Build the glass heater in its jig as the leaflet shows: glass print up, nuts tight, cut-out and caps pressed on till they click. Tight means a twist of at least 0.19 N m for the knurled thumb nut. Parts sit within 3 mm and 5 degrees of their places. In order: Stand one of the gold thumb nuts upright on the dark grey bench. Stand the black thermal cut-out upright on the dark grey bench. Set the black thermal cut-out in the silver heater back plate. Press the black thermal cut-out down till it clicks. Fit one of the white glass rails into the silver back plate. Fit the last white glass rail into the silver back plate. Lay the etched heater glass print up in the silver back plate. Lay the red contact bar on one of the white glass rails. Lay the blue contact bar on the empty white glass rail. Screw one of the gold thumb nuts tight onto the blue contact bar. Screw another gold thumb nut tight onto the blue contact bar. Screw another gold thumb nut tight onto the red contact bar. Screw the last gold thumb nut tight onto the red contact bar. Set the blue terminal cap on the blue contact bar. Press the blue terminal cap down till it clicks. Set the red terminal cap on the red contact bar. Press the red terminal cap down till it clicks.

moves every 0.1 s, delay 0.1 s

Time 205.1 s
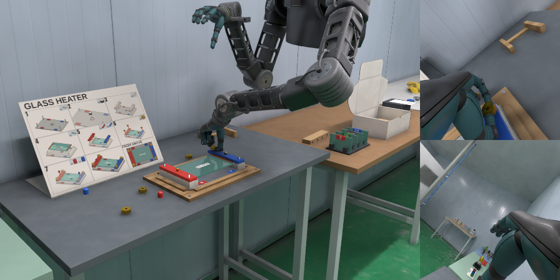C519 R498533602468570437468429437096t515488623i521606624m504606625r487607622e553585695 L503632598500600500554500416007t516469606i520437607m507457565r490459557e576557515

L498499501500543499500t503486493i503513493r500499499
L499499501500547499500t502487494i503513494m500499499r500499499
L500499502500551499500
L501499502501555499500i502513494e463498530
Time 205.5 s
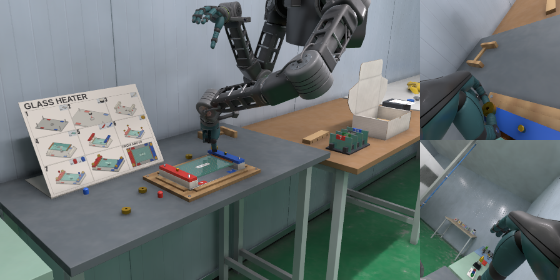C519 R498533602468571437468429437096t515488623i521606624m504606625r487607622e553585695 L503633598500600499485499401008t518470606i519437608m507455563r490457556e560553521

L502499502501558500500
L502499501500560500500t501488494
L502499501500560500500e463492541
L502499501500560500500
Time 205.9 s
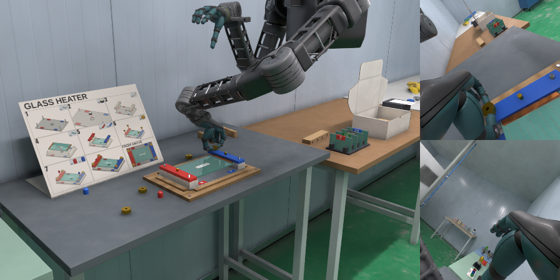C519 R498533602468571437468429437096t515488623i521606624m504606625r487607622e553585695 L503633599500600500423500436009t518470606i519437608m507455563r490457556e549552532

L502499500500560500500e470486538
L502499499499560500500i501512494
L502499499499557500500e481486527
L501499499499538500500t501488494
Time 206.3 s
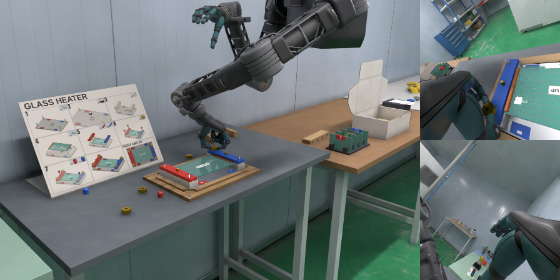C519 R498533603468571437468429437096t515488623i521606624m504606625r487607622e553585695 L504633599500600500401500515009t518470606i518437608m507455563r490457556e537547548

L501499499500516500500
L500499499500503500500
L500499499
Lt500491496i502510496
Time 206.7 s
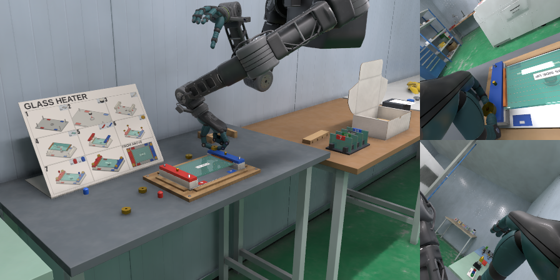C519 R499533603468571437468429437096t515488623i521606624m504606625r487607622e553585695 L504633599500600500407500538009t519470606i518437608m507455563r490457556e534545552

L500499499500494500500t500496499i501504499
L500499499500487500500t500501500i500499500
L500499499500470501500t500503500i500497500
L499500500500452501500t500504500i499496499e513508476
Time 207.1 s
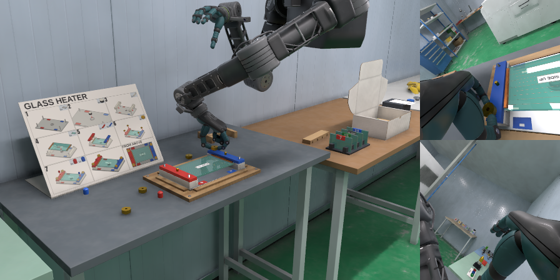C519 R498533603468571437468429437096t515488623i521606624m504606625r487607622e553585695 L504632599500600500403500526011t518471607i518435609m507455563r490457556e535546551

L499500500500441500500
L498500500500439500500t500502500
L499500500500439500500t500500499m500501504r500501504e531507458
L499500499501439500500t499500499m500502507r500502506
